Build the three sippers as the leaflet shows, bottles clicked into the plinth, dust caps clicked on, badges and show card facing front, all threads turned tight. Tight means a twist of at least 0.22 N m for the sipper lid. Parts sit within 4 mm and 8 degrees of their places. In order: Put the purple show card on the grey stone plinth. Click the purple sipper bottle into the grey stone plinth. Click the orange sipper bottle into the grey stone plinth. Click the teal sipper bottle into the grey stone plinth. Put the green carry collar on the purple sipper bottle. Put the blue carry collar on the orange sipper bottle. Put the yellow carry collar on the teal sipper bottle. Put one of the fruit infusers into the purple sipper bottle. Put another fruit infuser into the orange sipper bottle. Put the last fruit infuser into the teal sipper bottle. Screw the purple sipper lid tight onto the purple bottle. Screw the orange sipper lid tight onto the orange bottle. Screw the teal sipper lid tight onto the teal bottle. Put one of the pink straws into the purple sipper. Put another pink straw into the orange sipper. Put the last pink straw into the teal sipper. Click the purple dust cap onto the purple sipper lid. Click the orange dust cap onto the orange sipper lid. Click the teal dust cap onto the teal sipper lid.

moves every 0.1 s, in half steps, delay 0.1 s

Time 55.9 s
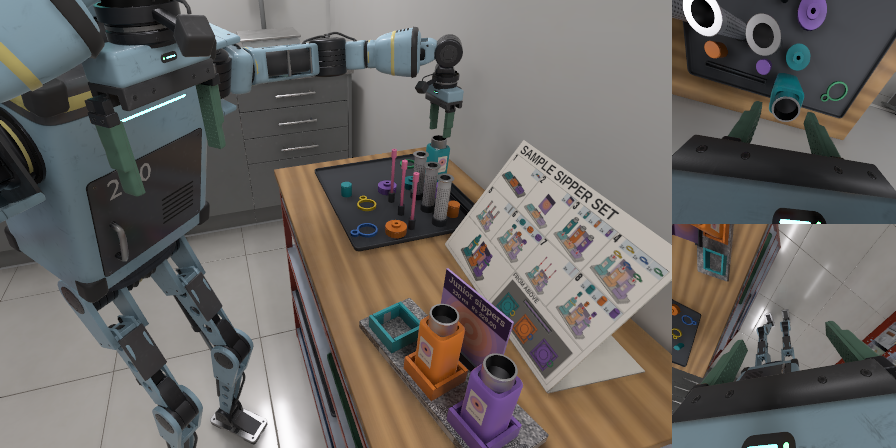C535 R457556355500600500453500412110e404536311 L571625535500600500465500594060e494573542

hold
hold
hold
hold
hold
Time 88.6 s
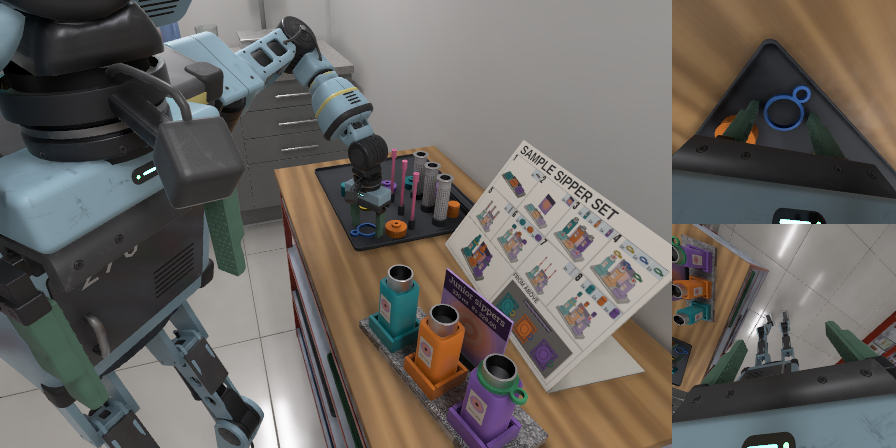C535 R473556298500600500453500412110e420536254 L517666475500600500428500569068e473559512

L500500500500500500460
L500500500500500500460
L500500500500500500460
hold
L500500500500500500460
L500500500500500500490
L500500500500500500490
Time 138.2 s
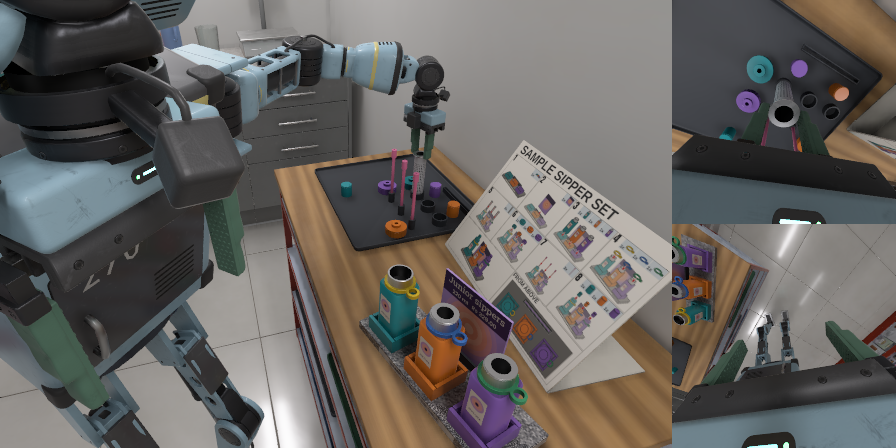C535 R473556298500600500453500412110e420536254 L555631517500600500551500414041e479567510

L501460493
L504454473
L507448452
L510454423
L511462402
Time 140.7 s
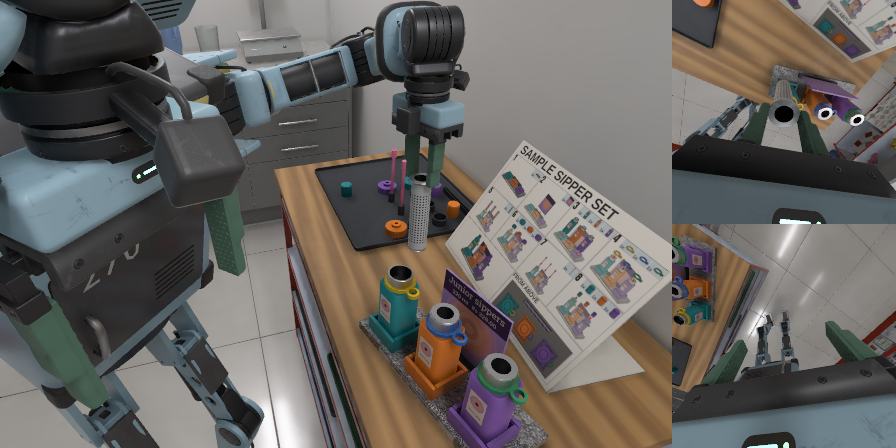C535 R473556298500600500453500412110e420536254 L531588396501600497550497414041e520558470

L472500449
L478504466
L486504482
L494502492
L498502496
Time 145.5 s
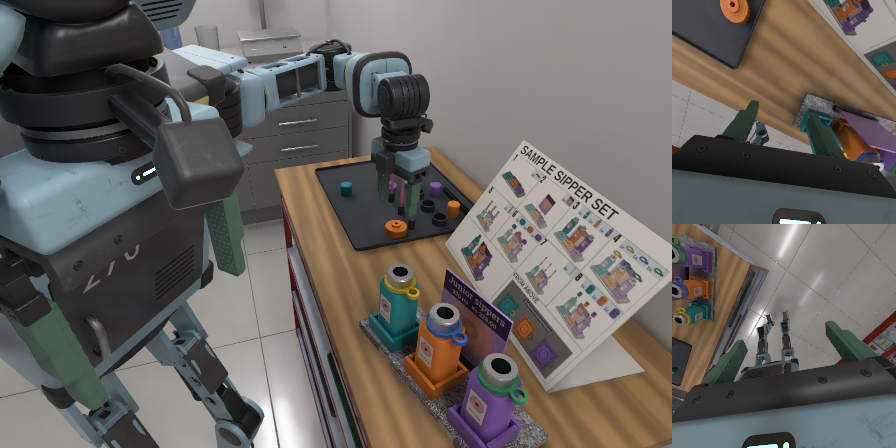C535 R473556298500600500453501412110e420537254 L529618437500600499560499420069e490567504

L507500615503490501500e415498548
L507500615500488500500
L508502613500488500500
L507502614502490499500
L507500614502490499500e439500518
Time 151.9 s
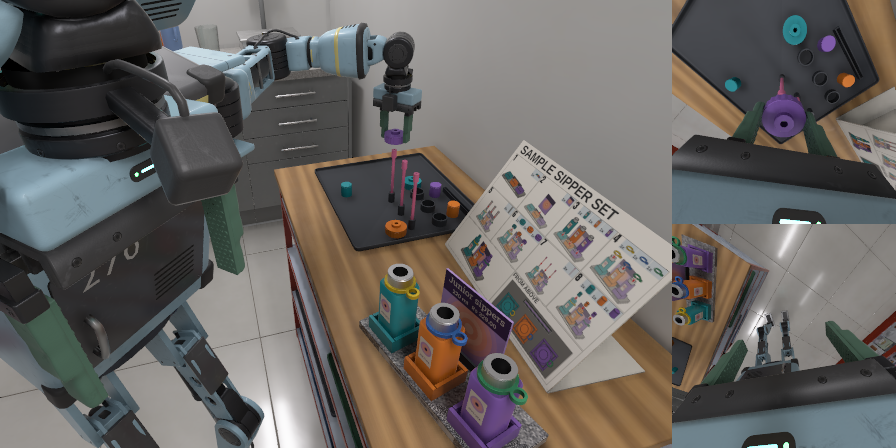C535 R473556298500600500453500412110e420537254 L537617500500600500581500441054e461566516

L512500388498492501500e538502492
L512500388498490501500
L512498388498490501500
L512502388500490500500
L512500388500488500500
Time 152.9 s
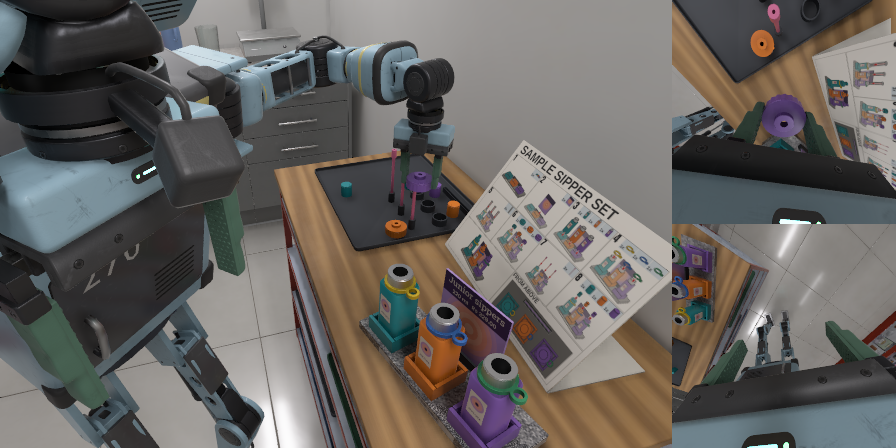C535 R473556298500600500453500412110e421537254 L543617443501600500591499459054e494568502

L512500388498488501500e577502436
L513500390500488500500
L513498390499486498500
L510500389500488500500
L510498389500488500500
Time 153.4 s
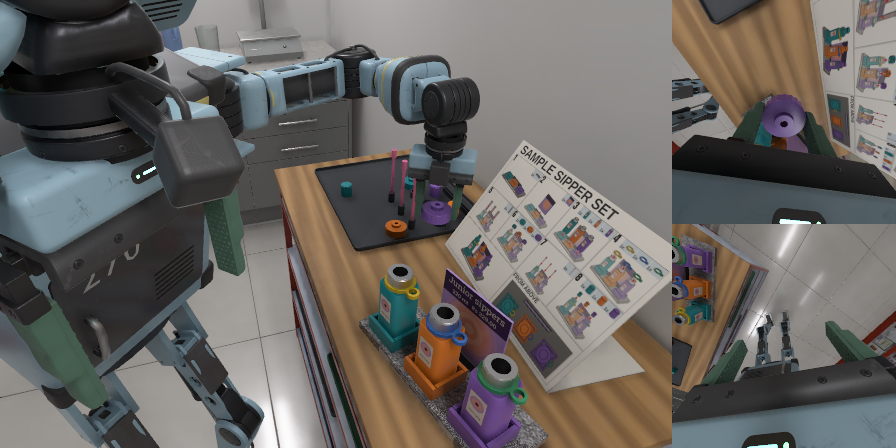C535 R473556298500600500453500412110e420537254 L547617410500600501596500471054e513569482

L511498391500488500500e554498412
L511500391497488499500e547496408
L513500390497490499500e541498405
L513498390499490498500e536500399
L512498388500490500500e528498396
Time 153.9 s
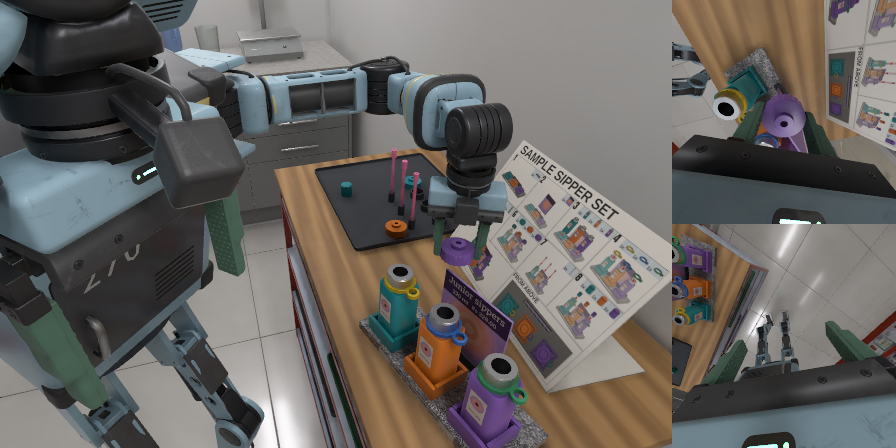C535 R473556298500600500453500412110e421537254 L550617381500600500598500481054e525568456

L510500389500490500500e519498393
L511502391499492498500e513498394
L513504394499492498500e507500395
L512504404e500500403
L508500419499496498500
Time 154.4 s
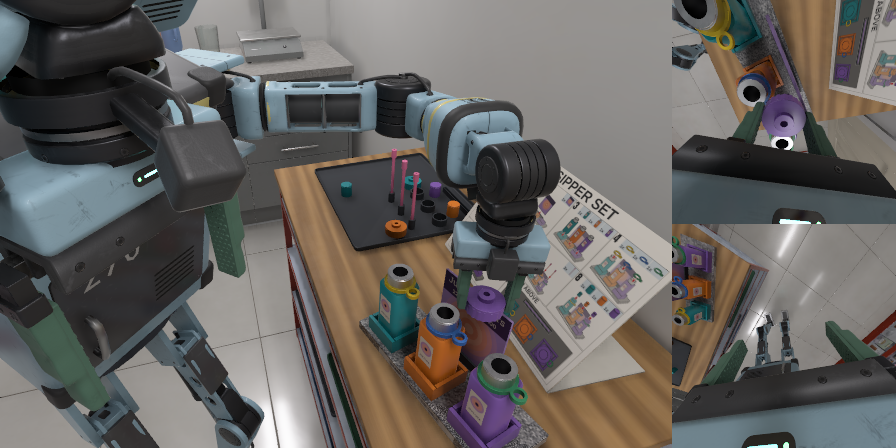C535 R473556298500600500453500412110e421537254 L553618355500600500599500488054e528568428

L507502443
L505504461500498500500
L504502478
L503500487
L502500495
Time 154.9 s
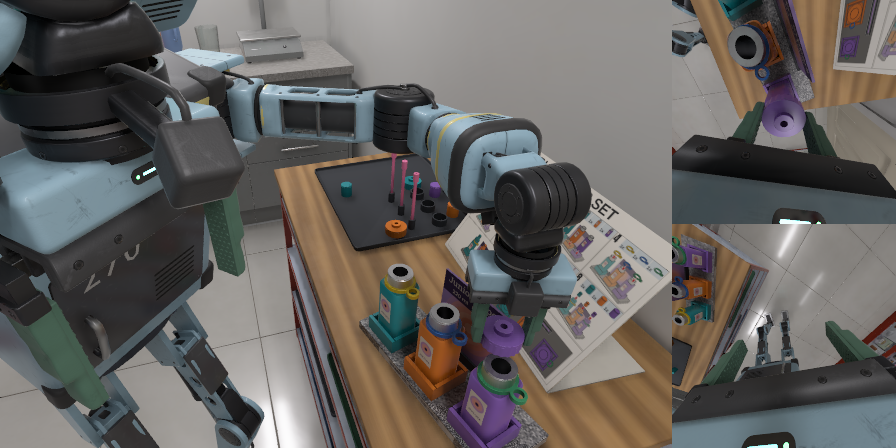C535 R473556298500600500453500412110e421537254 L554618345501600501599499489054e527568417

L499500498
hold
hold
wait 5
L500506487
L498512474
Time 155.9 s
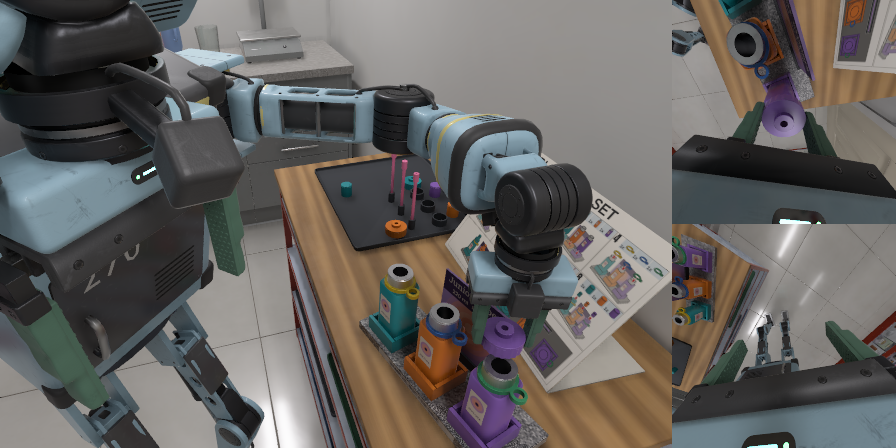C535 R473556298500600500453500412110e421537254 L554619344501600500599499489054e527568416

L497520472
L499524480
L500522491497500499500
L499516498
L498512501
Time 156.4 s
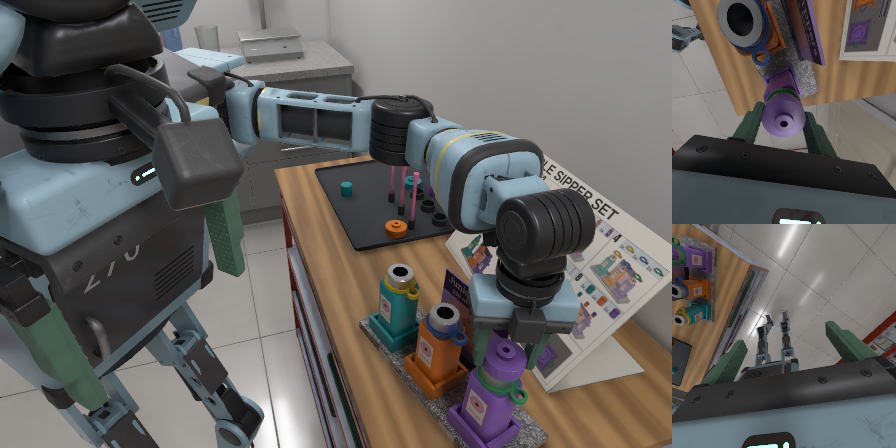C535 R473556298500600500453500412110e421537254 L554624340501600500599499489054e526571412

L500508500
L500504500
hold
hold
hold
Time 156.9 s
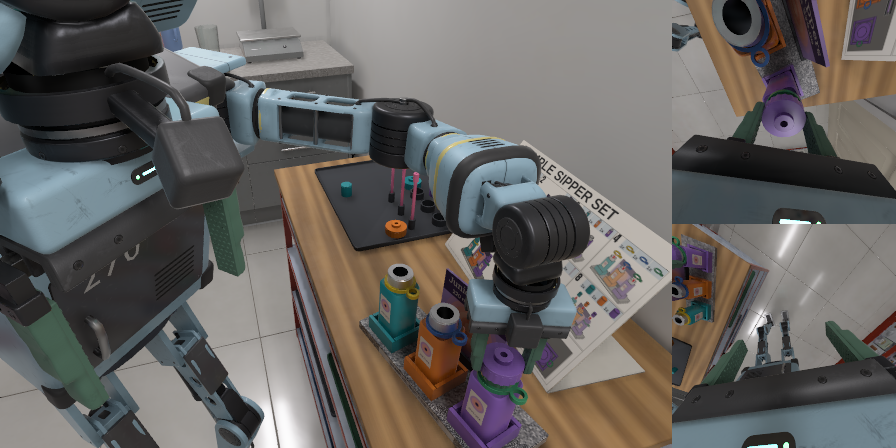C535 R473556298500600500453500412110e421537254 L553625340501600499599499489054e526572412

L500504500
L500510500
L500512500
L500508500500506500500
L500504500502534499500
L500504500502568499500e499494498
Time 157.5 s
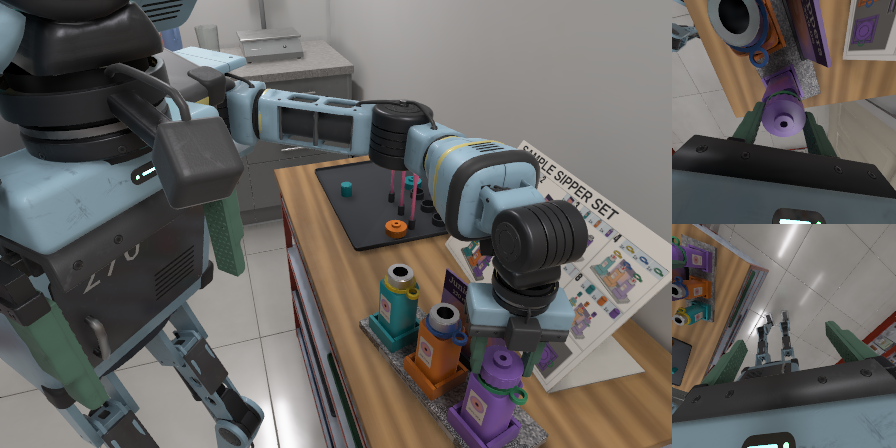C535 R473556298500600500453500412110e420537254 L553627339501600499599499485054e525573412

L500504500502594499500
L500504500501608497500
L500504500499612498500
L500504500499614498500e501496502
L500504500499614498500
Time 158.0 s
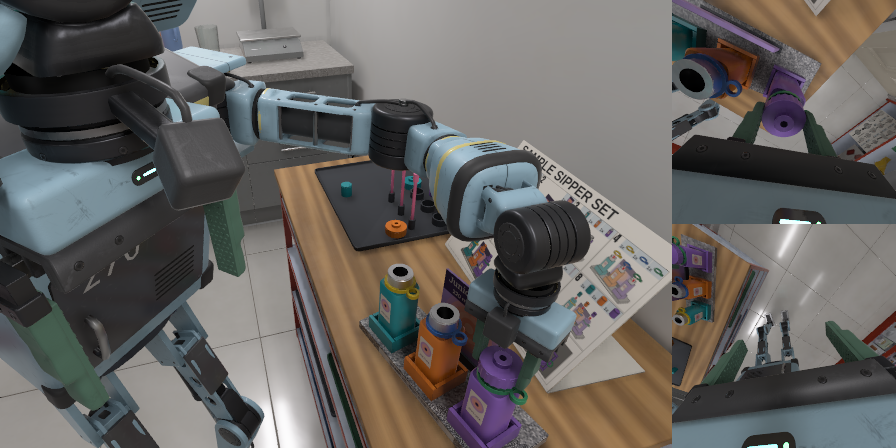C535 R473556298500600500453500412110e420537254 L554627339500600500540500408054e525572411

L500504500498616496500
L500504500498614496500
L500504500497614499500e500498504
L500504500497614499500
L501504502497616499500
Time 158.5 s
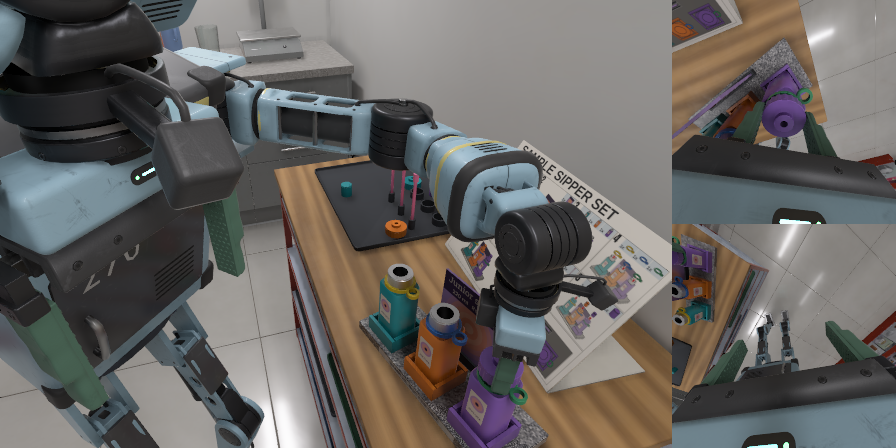C535 R473556298500600500453500412110e420537254 L554627339500600500449500414054e525571411

L501504502497616499500e501500502
L499504503500614500500
L501504502500614500500
L501504502500612500500e500498500
L501504502499612498500
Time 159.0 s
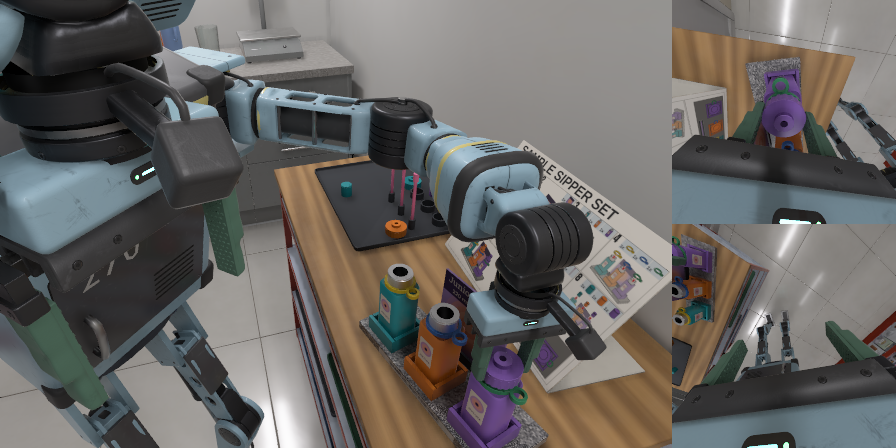C535 R473556298500600500453500412110e420537254 L553627339499600500401499512054e525571410

L501504502499614498500
L501504502499614498500
L501504502499614498500e499496503
L501504502499614498500
L501504502498614496500
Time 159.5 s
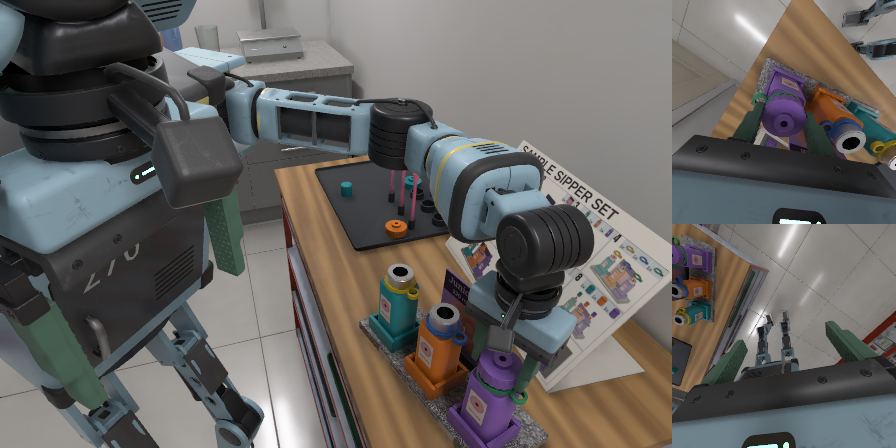C535 R473556298500600500453501412110e420536254 L553627339499600502462498592054e525570410

L501504502496612497500
L501504502497614499500e504498507
L501504502497614499500
L501504502497612499500
L501504502497602499500
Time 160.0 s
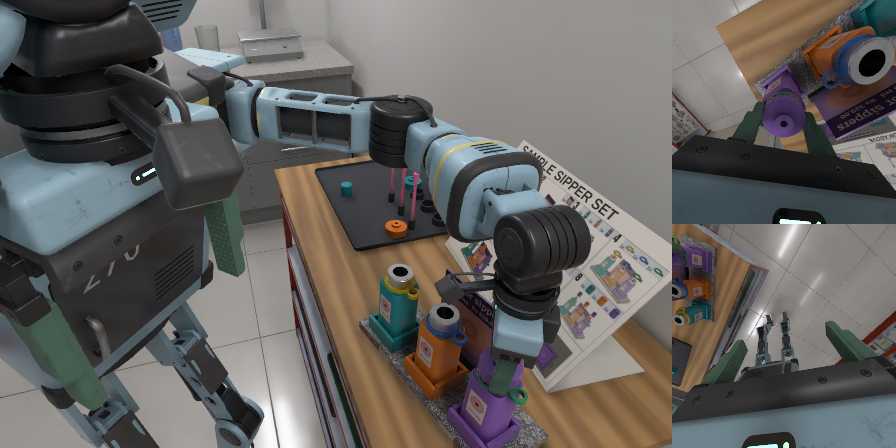C535 R473556298500600500453500412110e421537254 L553627339501600502552498585054e525571410

L501504502497586499500e501498506
L500504500498552501500
hold
hold
hold
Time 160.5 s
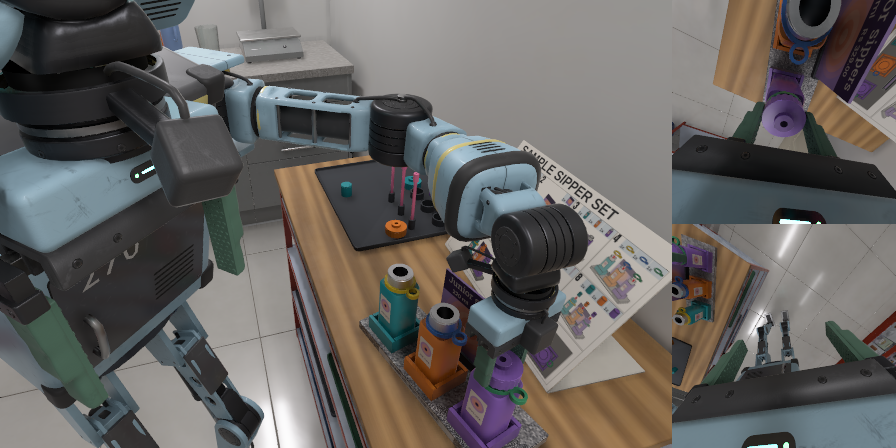C535 R473556298500600500453500412110e420537254 L553627340501600501587499549054e525570411

L500502500498500501510
L500502500498494501500
L500500500498466501500
L500498500500434500500
L500500500501408502500e501498497
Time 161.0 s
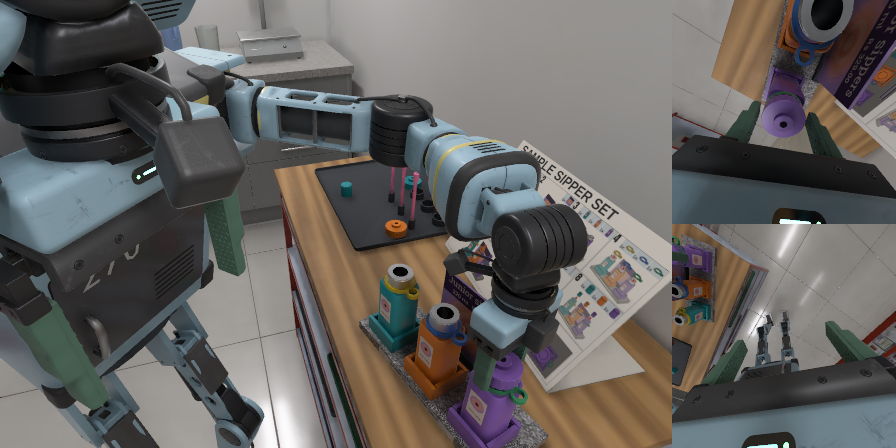C535 R473556298500600500453500412110e420536254 L553627340501600501573499569064e525571411

L500500500501396502500
L500500500501392502500
L499498498500390500500
L500500500500390500500e499498498
L500500500500392500500
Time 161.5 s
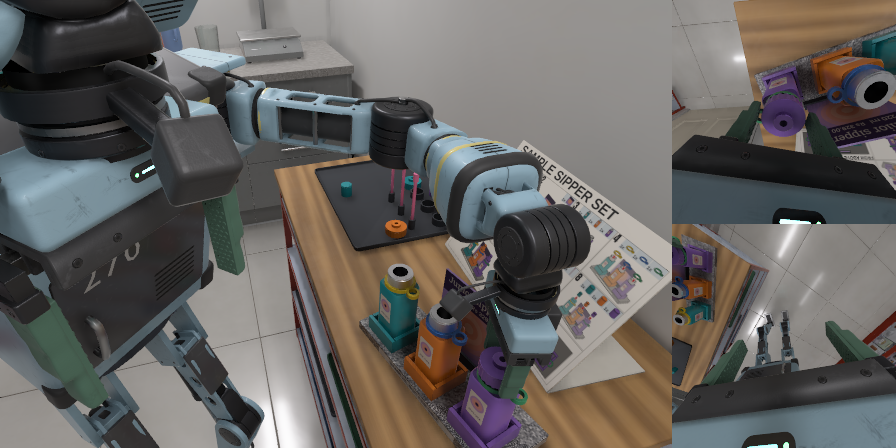C535 R473556298500600500453500412110e421537254 L553627340500600501482499598064e525571411

L500500500499392503500
L500502500499390503500e500502500
L502502499501390502500
L500498500501390502500
L498502501501392502500e501500502
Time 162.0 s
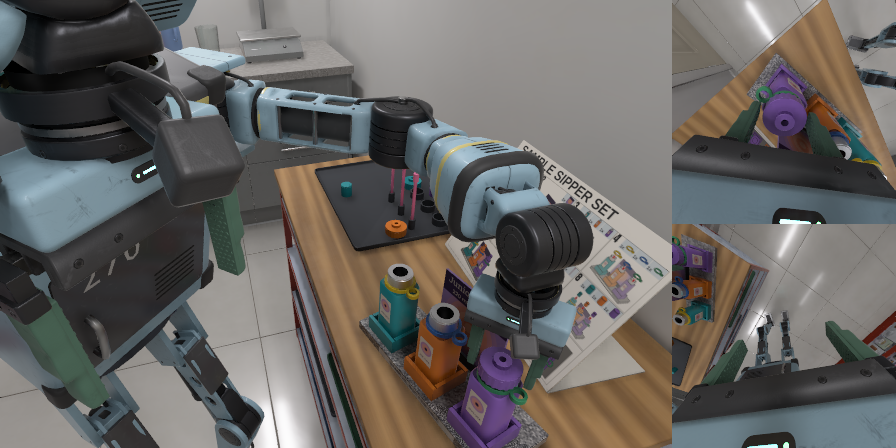C535 R473556298500600500453500412110e420537254 L553627339499600500404499528064e525571411

L500500500500390500500
L500500500500390500500
L500500500501390502500
L500500500501392502500e500498500
L500500500501392502500
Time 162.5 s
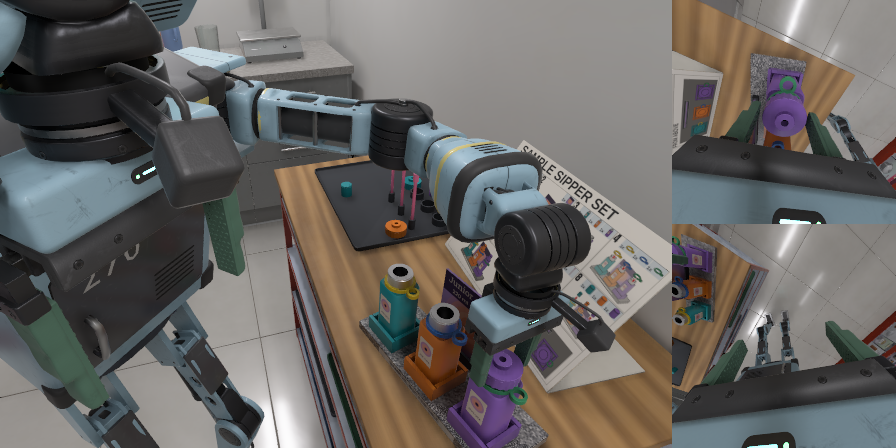C535 R473556298500600500453500412110e420537254 L553627339499600500419499441064e525572411

L500500500500390500500
L500500500498392501500e500500504
L500500500498402501500
L500500500501418502460
L500504500501452502460
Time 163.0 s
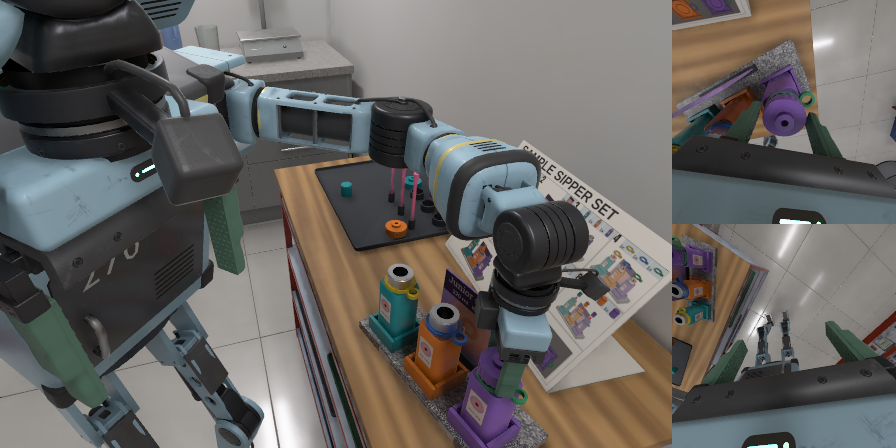C535 R473556298500600500453500412110e420536254 L553628339500600499502499400056e525572412

L500500500500482500460
L501498502500496500490
L501498502500506500490
L501498502499536498490
L501500502499566498500e503494501
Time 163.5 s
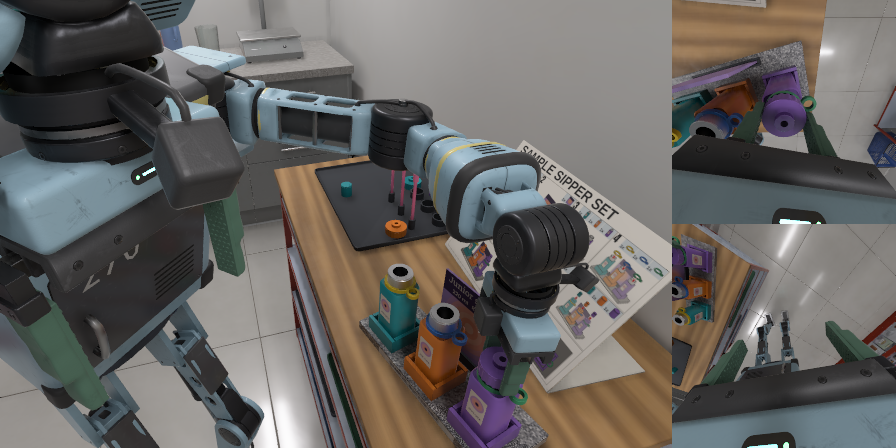C535 R473556298500600500453500412110e420536254 L553628339500600499495499400054e525572411

L501500502499590498500
L501500502499604498500
L500500500499610498500
L500500500499612498500e500494500
L500500500499612498500
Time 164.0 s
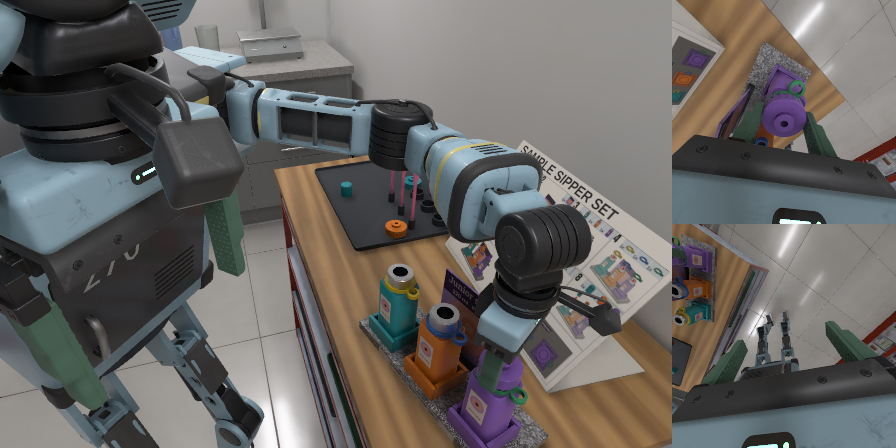C535 R473556298500600500453500412110e420537254 L553628339499600500412499452054e525571411

L501500502499610498500
L501500502499608498500
L500500500499608498500e500496500
L500500500499610498500
L500500500498610496500
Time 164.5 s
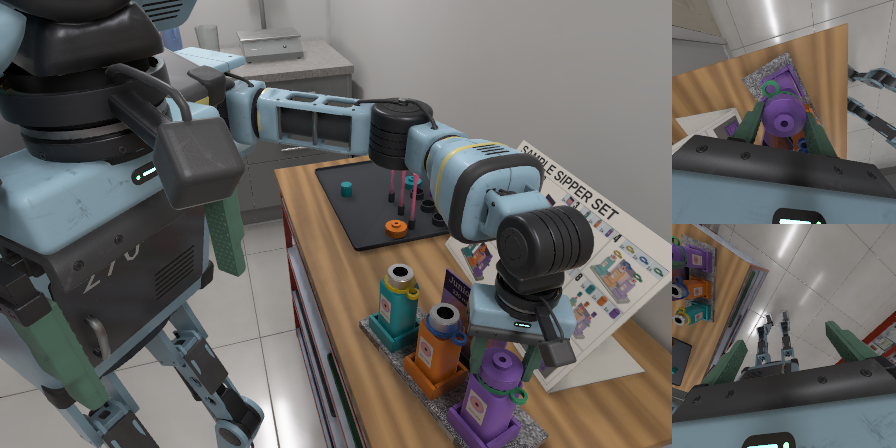C535 R473556298500600500453500412110e421537254 L553628339498600501408498540054e525571410

L500500500496610497500e502496504
L500500500496610497500
L500500500496610497500
L500500500496610497500
L500500500496610497500e502496508
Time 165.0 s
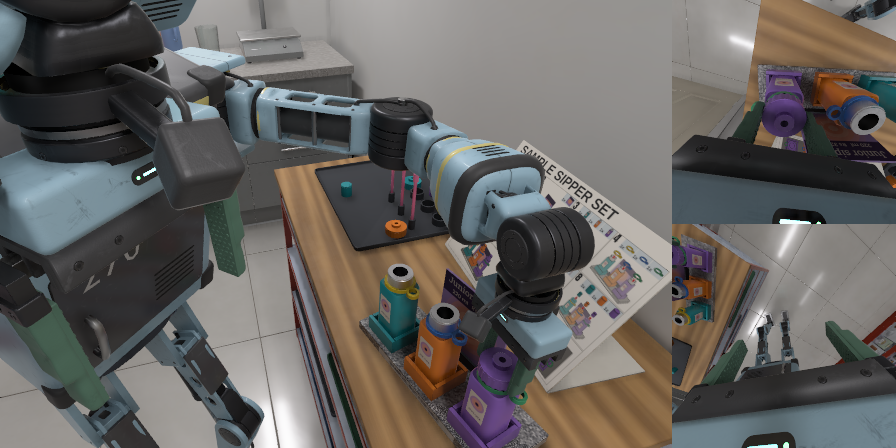C535 R473556298500600500453500412110e420537254 L553628339499600502496498600054e525571410

L500500500496610497500
L500500500495610498500
L500500500496608500500
L500500500497598499500e502498508
L500500500498582501500
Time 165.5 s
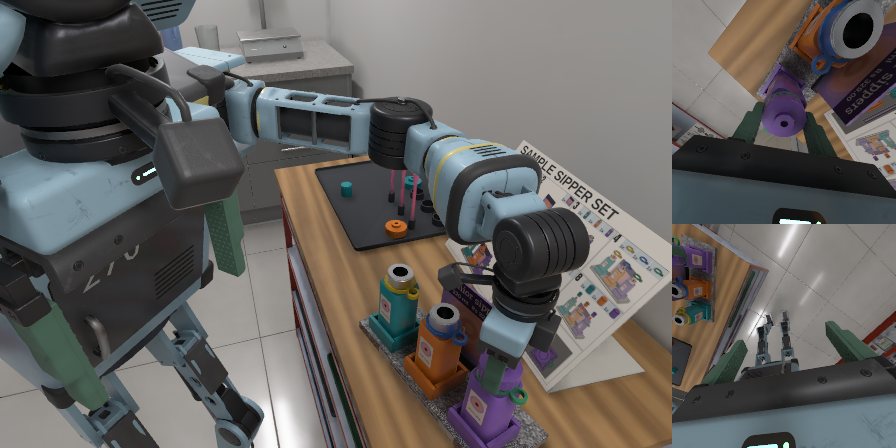C535 R473556298500600500453500412110e420537254 L554628339501600501577498563055e525571410

L499500503498554501500
hold
hold
L500500500
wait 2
L500500500500508500512
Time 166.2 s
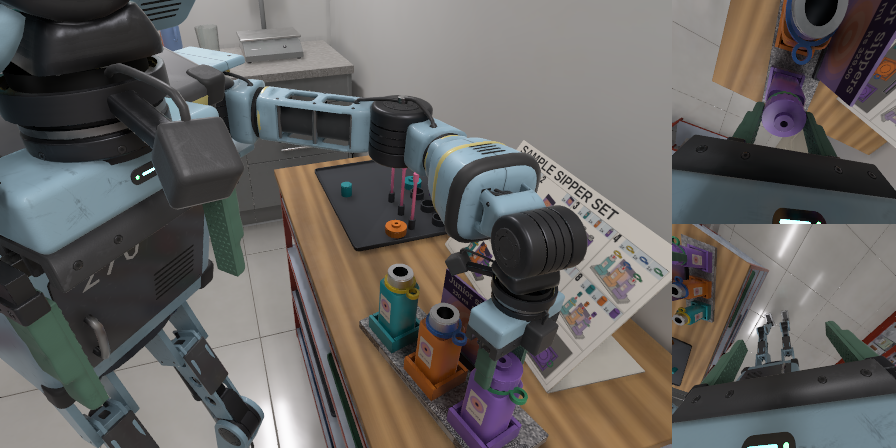C535 R473556298500600500453500412110e420537254 L553628339501600500585499552054e525571411

hold
hold
hold
hold
hold
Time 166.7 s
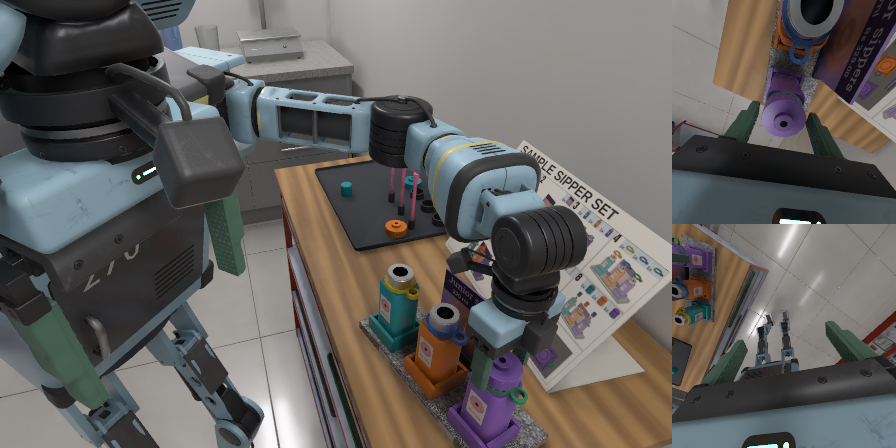C535 R473556298500600500453500412110e420537254 L553628339501600500587499549066e525571411

L500488500
L500474500
L499464503
L498464510500500500472
L494462532502496499500
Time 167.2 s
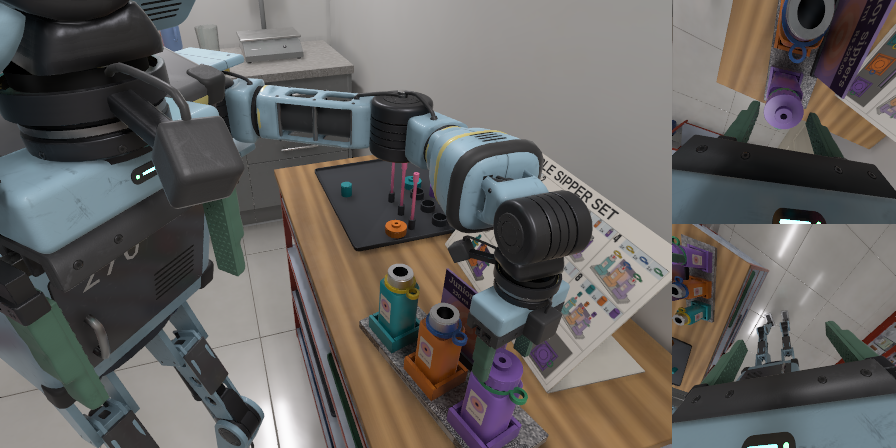C535 R473556298500600500453501412110e420537254 L553620341501600500587499550053e526568412

L489466557502490499500e514478562
L485482584500484496500e516484593
L482498601501478493500e511494609
L481506611501474493500
L481508611501472493500
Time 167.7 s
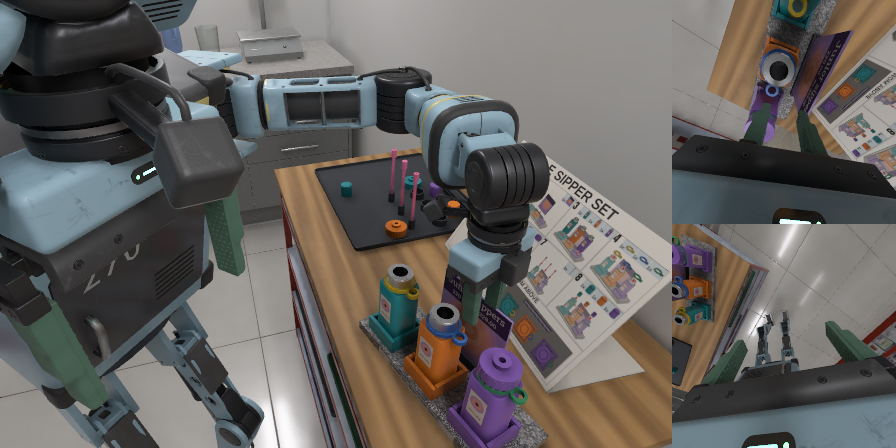C535 R473556298500600500453501412110e420537254 L549618365507600501576494565038e528565437

L481510611500468491500
L480510609502466490500
L480512609502464490500
L481514608499462489500e464502601
L481522608496462488500e456504603
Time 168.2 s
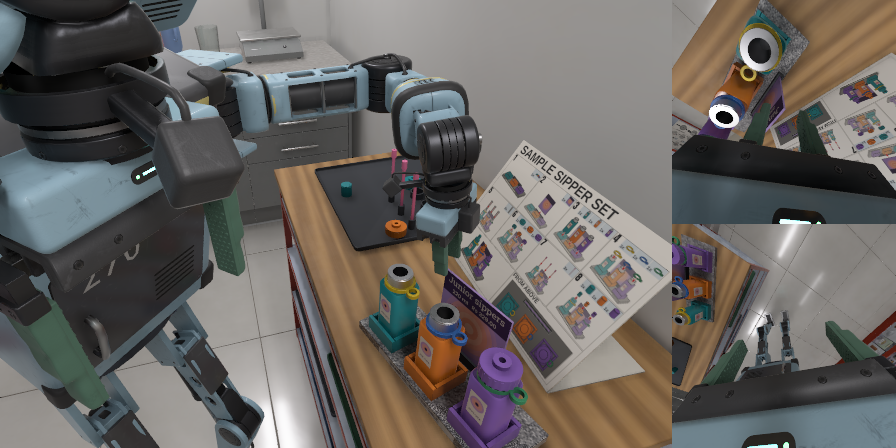C535 R473556298500600501453501412110e420537254 L544620392515599504553488584038e522566465

L481528607496464488500e449508598
L480536605496464488500
L483536603495464487500
L481540604495464487500
L483538603495466487500
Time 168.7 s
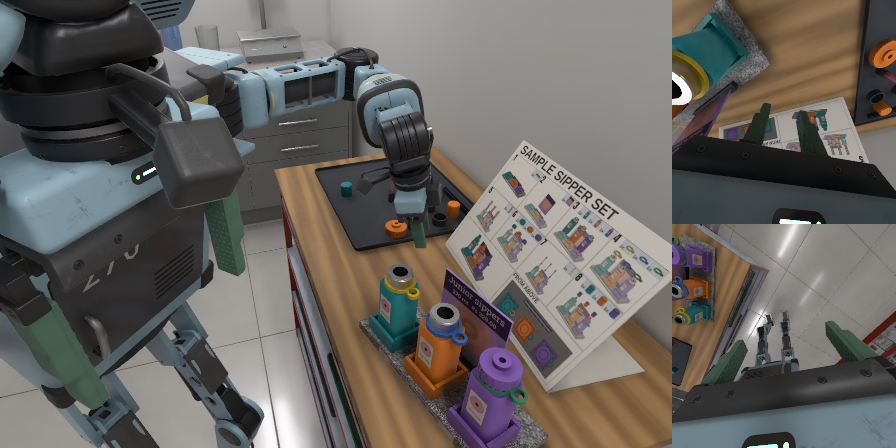C535 R473556298500600501453501412110e420537254 L538630423527596507518488598038e506569491

L482538601494468488500
L480538602494468488500
L481538604492470488500
L483538603493472490500
L480538602493474490500e400492547
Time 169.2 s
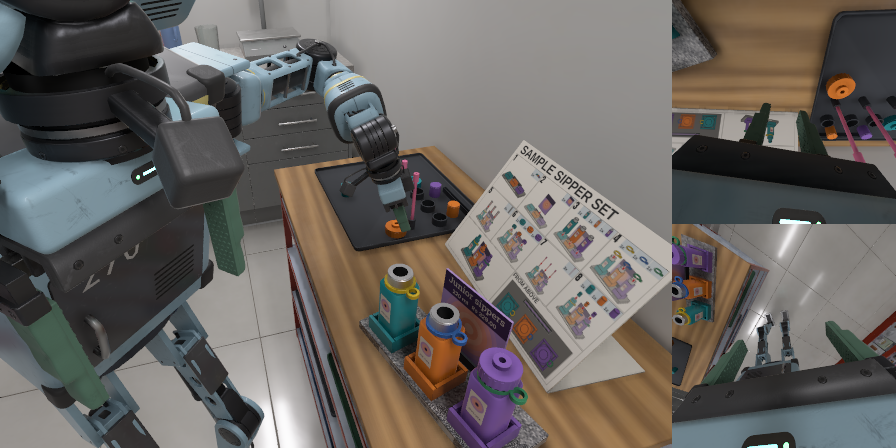C535 R473556298500600500453501412110e420537254 L534640448534594509491494599038e481568509

L481538599495478489500e405488538
L485532589495482491500e421488525
L486528574497486495500
L492520554496492497500
L494514537499496498500
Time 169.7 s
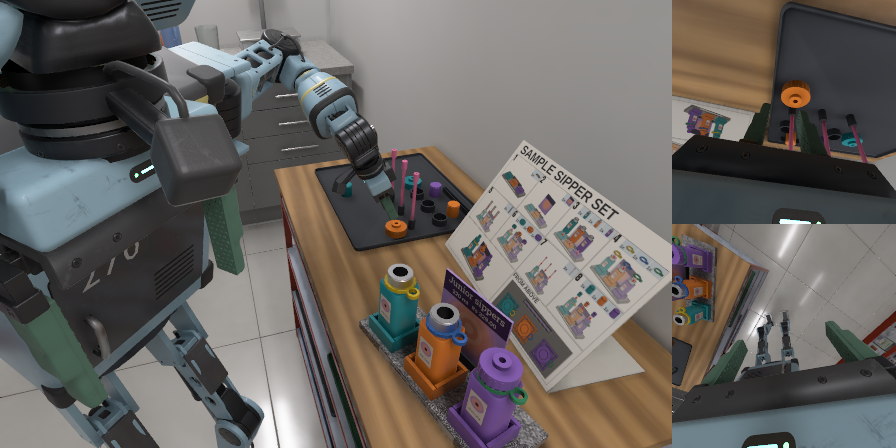C535 R473556298500600500453501412110e420537254 L530648470539592510476500597038e462565515

L496508522499496498500
L497504513
hold
hold
hold
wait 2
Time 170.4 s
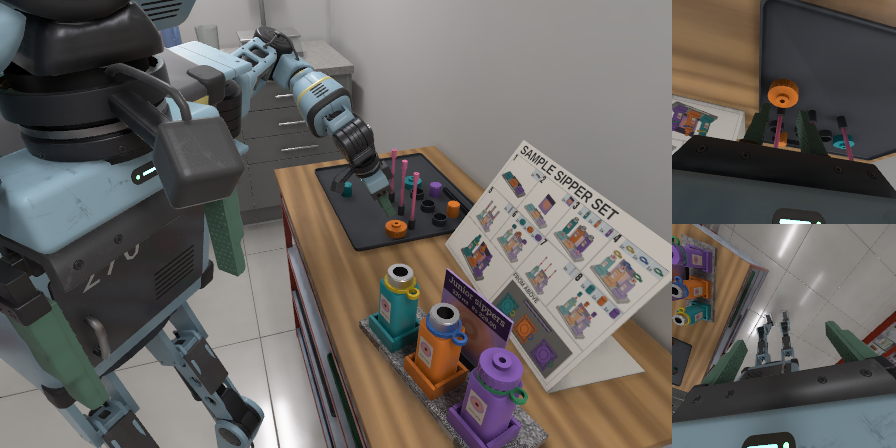C535 R473556298500600500453500412110e420537254 L530649472539591510475500597038e460564516

hold
L505512502
L513526503
L517536503
L519538502
L518536504e528514493
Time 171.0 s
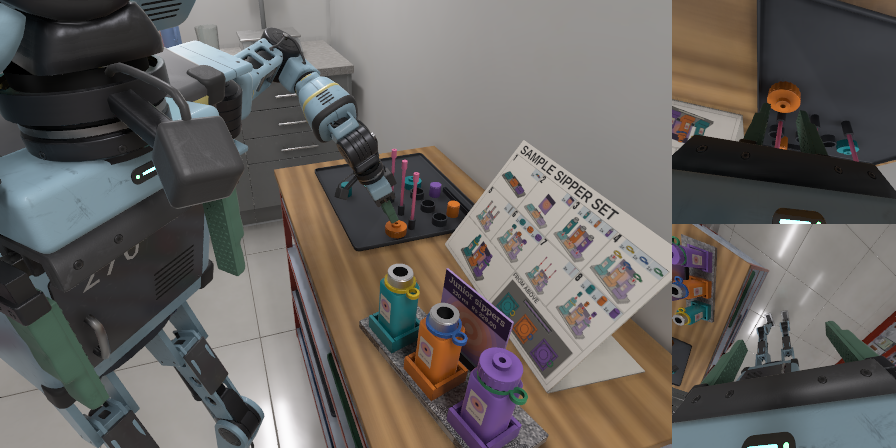C535 R473556298500600500453500412110e420537254 L533656473539591510475500597038e466565515

L515530503e521514494
L510518502
L503510501
hold
L500502500
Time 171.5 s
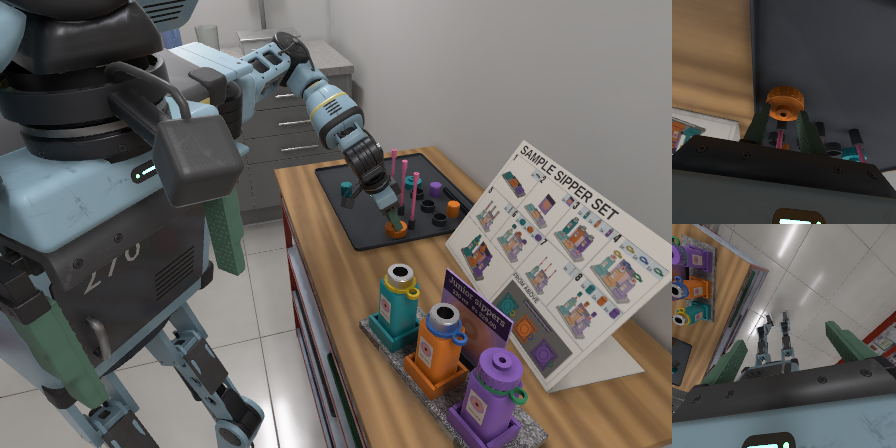C535 R473556298500600500453500412110e421537254 L535660473539591510475500597038e469567514

hold
L500500500500500500462
hold
hold
hold
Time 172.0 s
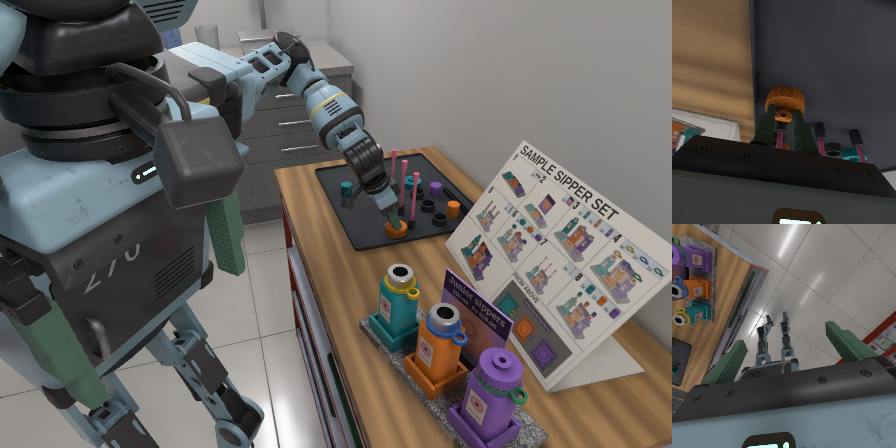C535 R473556298500600500453500412110e421537254 L535660473539591510475500597023e469567514

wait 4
L494498501
L486496503
L478496505
L475498504
L483502502
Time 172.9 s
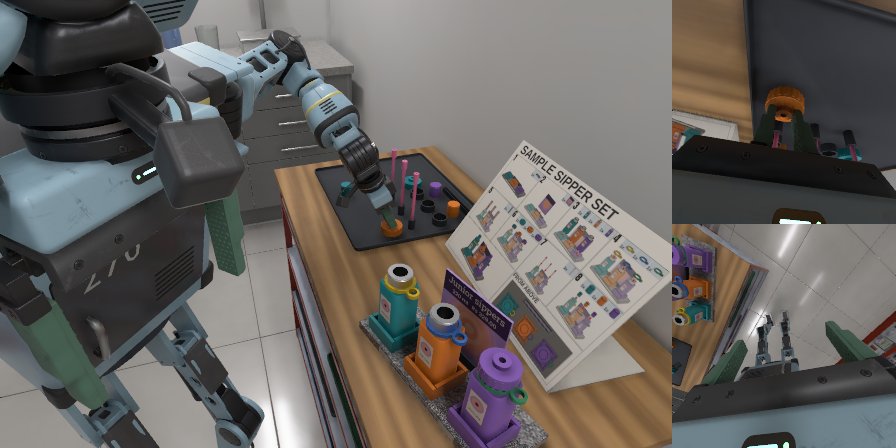C535 R473556298500600500453500412110e421537254 L530660474540591510475500597023e465566515

L494506501
hold
hold
hold
L500502500500500500515
hold
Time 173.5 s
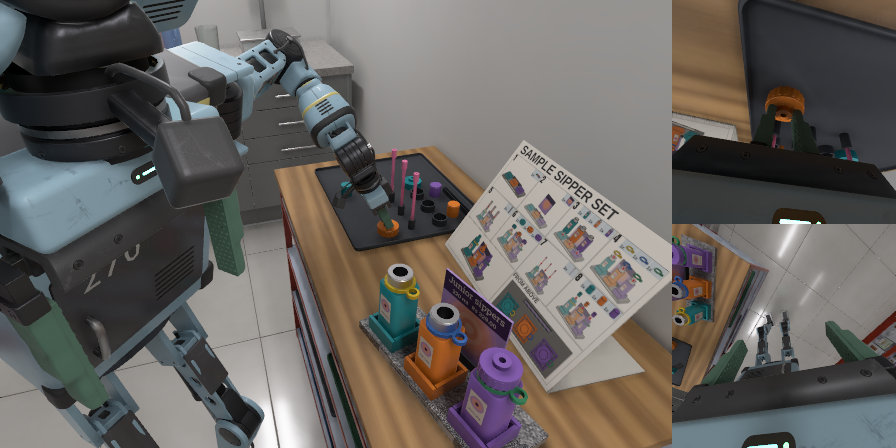C535 R473556298500600500453500412110e421537254 L530660474540591510475500597034e465566515

hold
hold
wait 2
L496490500
L490476498
L490464498
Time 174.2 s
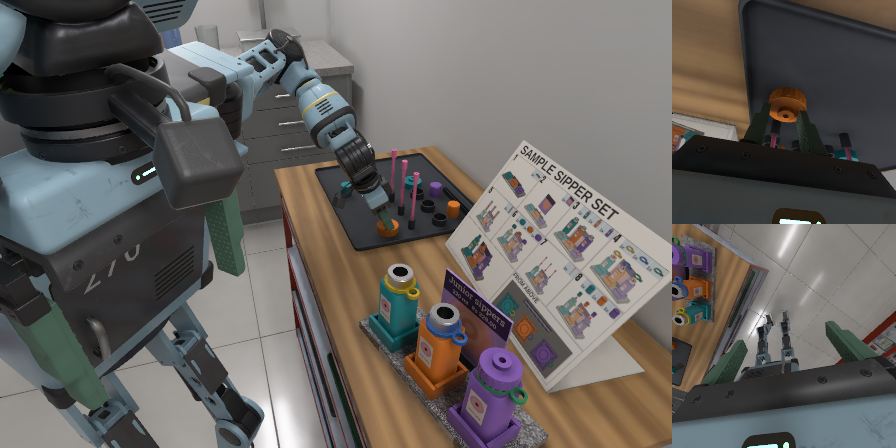C535 R473556298500600500453500412110e421537254 L529659474539591510475500597038e463565515

L492462497496496502500e473496505
L499472498488476508500e487502505
L504486500479456515500e504508500
L505502502475442522500e521512496
L505508502474436524531
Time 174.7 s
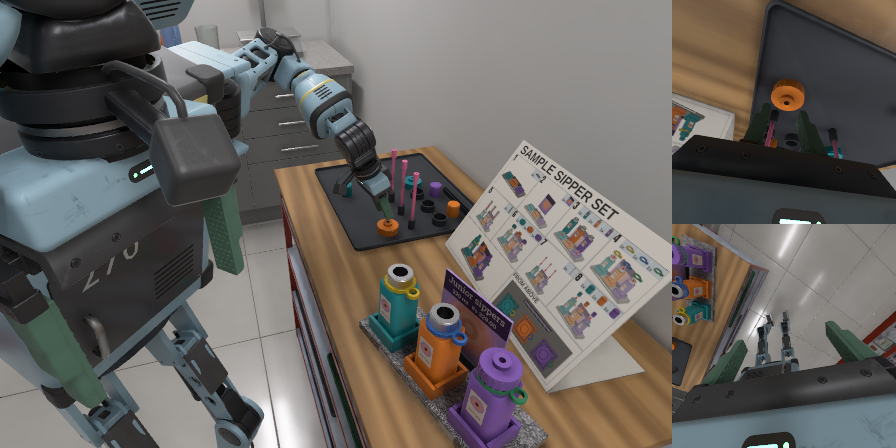C535 R473556298500600500453500412110e420537254 L529652474528596508448508585038e462566516

L506508499477434525500
L504510500481434525500
L503510501487442522500
L503510501491452518500e527512491
L503508501494466514500
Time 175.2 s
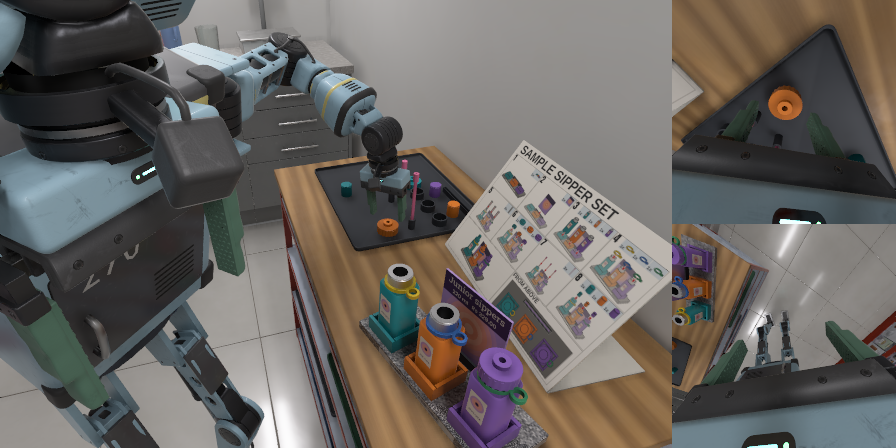C535 R473556298500600500453500412110e420537254 L530655474505600502410503543069e470568513

L503506501496478509500
L503502501497488504500
hold
hold
hold
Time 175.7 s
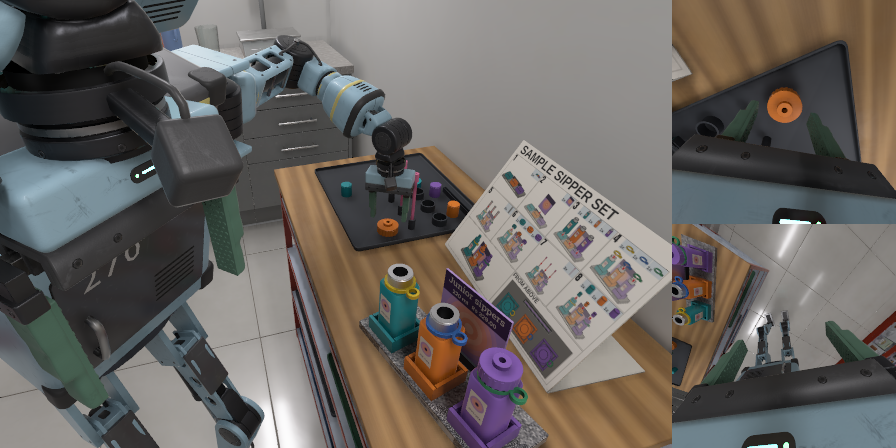C535 R473556298500600500453500412110e421537254 L530656474500600500406500533069e472568513

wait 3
L500502500501486502493
L499506503501468502500
L499510503500452500500
L499512503500444500500
L499516503500448500500
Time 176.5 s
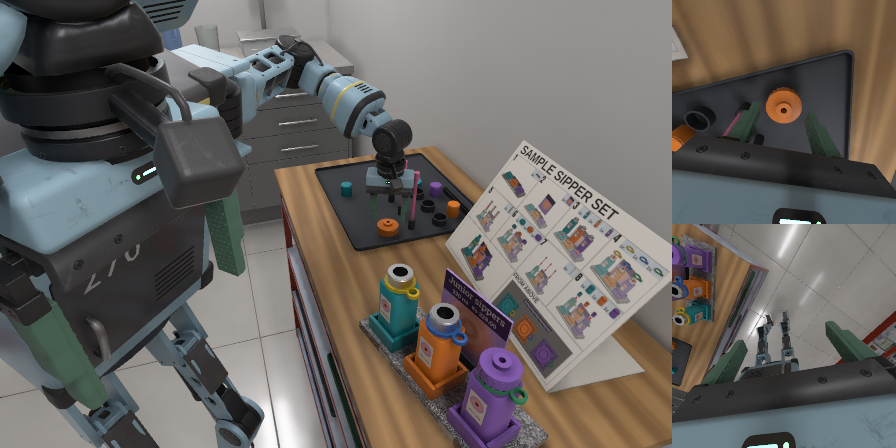C535 R473556298500600500453500412110e421537254 L530657475500600500400500507062e473568513

L499522503500460500500
L499524503500478500500
L500524500500492500500
L502522499
L500520500
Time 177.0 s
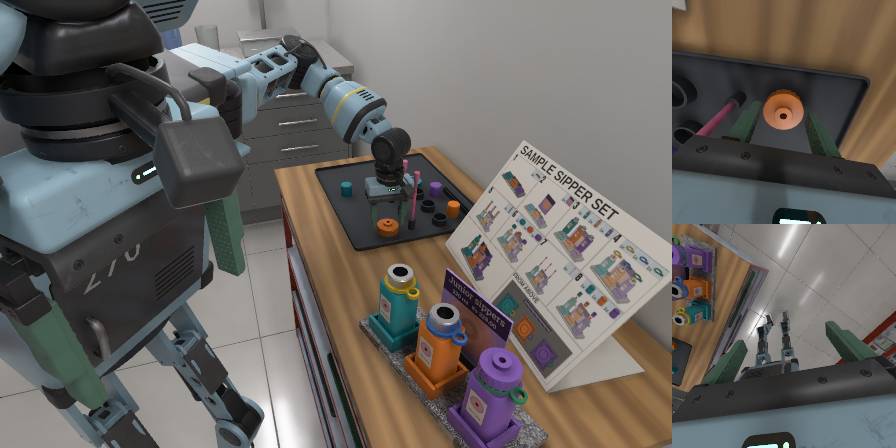C535 R473556298500600500453500412110e421537254 L530664475500600500402500482062e475569512

L500514500
L500508500500500500460
L500502500500500500460
L500500500500500500460
L500500500500500500490
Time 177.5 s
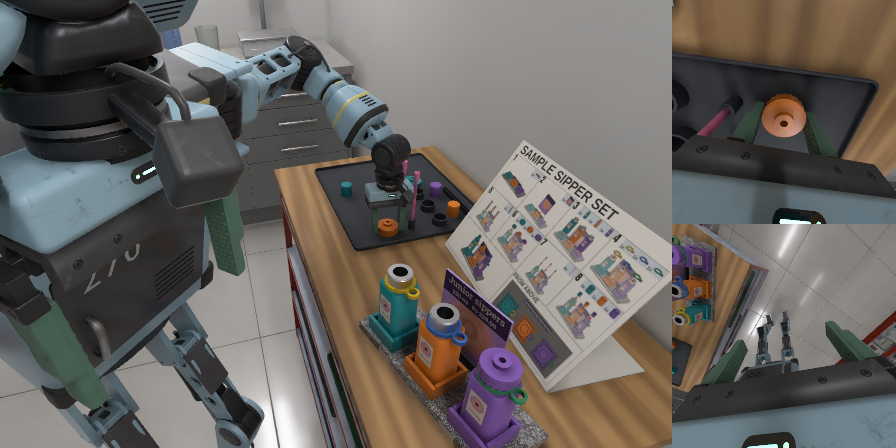C535 R473556298500600500453500412110e421537254 L530666475500600500402500482054e476569511

L500500500500500500490
L500500500500500500490
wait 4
L500488500
L499474498e485506506
L495458487500496500500
L490448471500490500500
L482442447500478500500
